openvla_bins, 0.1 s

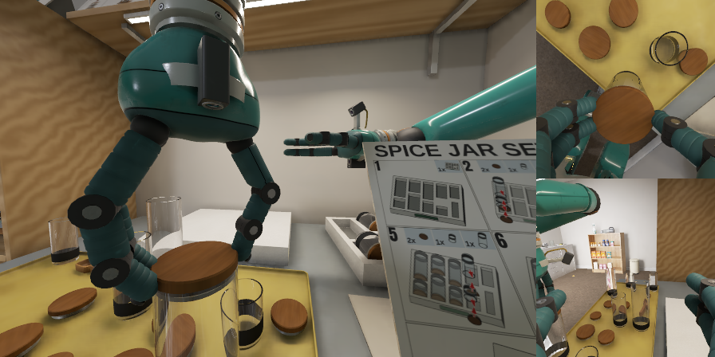R 60 -65 337, -99 1 -14, -14 -7 99, 120, tips 0 -69 145, 12 68 147, -12 68 146. L -51 57 137, -3 100 8, 85 -2 53, 51, tips 0 33 144, 12 -35 146, -12 -35 146. Base. Camera 233, 0 -100 -8

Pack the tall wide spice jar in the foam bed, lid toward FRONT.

128 128 128 128 128 128 243 128 128 128 128 128 128 128 128 128 130 118 132 128 128 128 73 128 128 128 128 128 128 128 128 128 128 128 128
